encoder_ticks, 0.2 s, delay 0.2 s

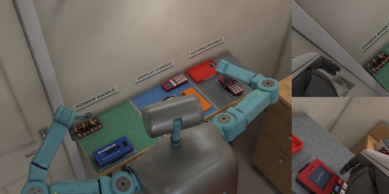R joints 87 85 -92 94 51 -82 107, 428 -627 35, 7 0 -100, 0 -100 0, 49, tips 17 3 124, 15 91 126, 6 44 73. L joints 121 69 -67 123 91 -101 52, 413 299 324, 0 0 -100, -100 0 0, 96, tips 15 12 123, 21 -106 124, 4 -106 125. Torso joints 285. Base. Camera -582 491 1551, 58 -33 -74, -53 -84 -4
3042,3013,1001,3114,2626,1117,3269,49,17,3,124,15,91,126,6,44,73,3420,2838,1288,3445,3080,903,2645,96,15,12,123,21,-106,124,4,-106,125,285,0,0,2048

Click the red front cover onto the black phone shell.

3074,3037,1040,3145,2637,1048,3224,53,15,-2,124,15,95,125,6,44,74,3420,2838,1288,3446,3081,903,2645,96,15,12,123,21,-106,124,4,-106,125,285,0,0,2048
